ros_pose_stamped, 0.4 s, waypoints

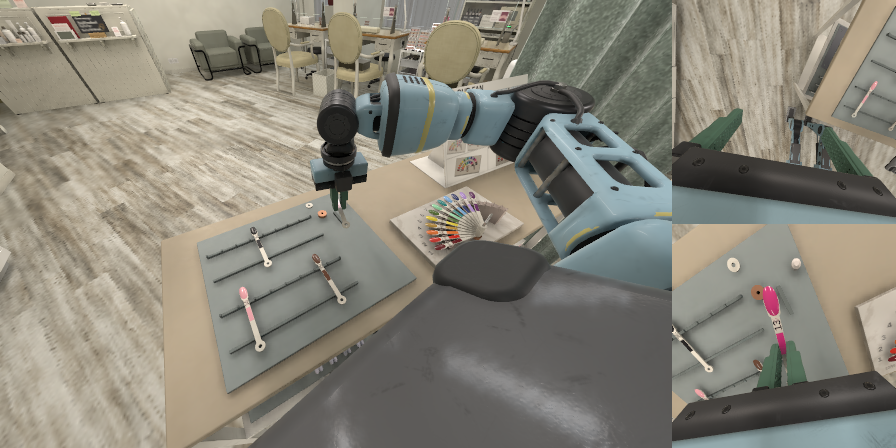R 517 -301 120, 2 -4 -100, -38 -92 3, 9. L 423 287 300, 0 0 -100, 0 -100 0, 110. Base. Head -37 47. Camera 198 -48 485, 54 -41 -73, -61 -79 0
right_pose: {position: {x: 0.5165, y: -0.3008, z: 0.1204}, orientation: {x: 0.981, y: -0.194, z: 0.015, w: 0.017}}
right_gripper: {position: 0.0088}
left_pose: {position: {x: 0.4227, y: 0.2873, z: 0.3004}, orientation: {x: 1.000, y: 0.000, z: 0.001, w: 0.001}}
left_gripper: {position: 0.1100}
base: {forward: 0.0000, left: 0.0000, turn_left: 0.000}
head: {pan: -0.652, tilt: 0.820}

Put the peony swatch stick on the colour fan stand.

right_pose: {position: {x: 0.4418, y: -0.4244, z: 0.1320}, orientation: {x: 0.954, y: -0.299, z: 0.024, w: 0.024}}
right_gripper: {position: 0.0000}
left_pose: {position: {x: 0.4226, y: 0.2873, z: 0.3006}, orientation: {x: 1.000, y: 0.000, z: 0.001, w: 0.000}}
base: {forward: 0.0000, left: 0.0002, turn_left: 0.000}
